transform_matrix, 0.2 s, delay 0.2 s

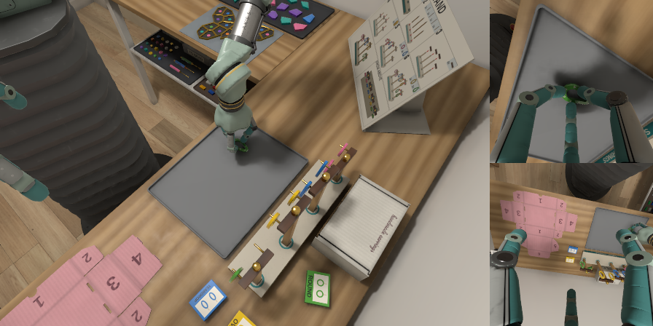R 453 23 435, 0 0 -100, 0 100 0, 142, tips 0 -82 147, 71 41 147, -71 41 147. L 313 385 32, 1 1 -100, 19 98 1, 23, tips 0 19 146, 17 -9 146, -17 -10 146. Base. Camera 742 191 690, -46 23 -86, 50 87 -3
right matrix: -1.000 0.000 -0.002 0.453 0.000 1.000 -0.003 0.023 0.002 -0.003 -1.000 0.435; gripper: 0.142; thumb: 0.000 -0.082 0.147; index: 0.071 0.041 0.147; middle: -0.071 0.041 0.147
left matrix: -0.982 0.189 0.011 0.313 0.189 0.982 0.006 0.385 -0.010 0.007 -1.000 0.032; gripper: 0.023; thumb: 0.000 0.019 0.146; index: 0.017 -0.009 0.146; middle: -0.017 -0.010 0.146
base: 0.000 0.000 0.000

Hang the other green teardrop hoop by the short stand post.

right matrix: -1.000 0.000 -0.003 0.453 0.000 1.000 -0.003 0.023 0.003 -0.003 -1.000 0.436
left matrix: -0.955 0.199 0.220 0.372 0.223 0.970 0.092 0.365 -0.195 0.137 -0.971 0.067; gripper: 0.008; thumb: 0.000 0.016 0.145; index: 0.012 -0.007 0.144; middle: -0.012 -0.007 0.144
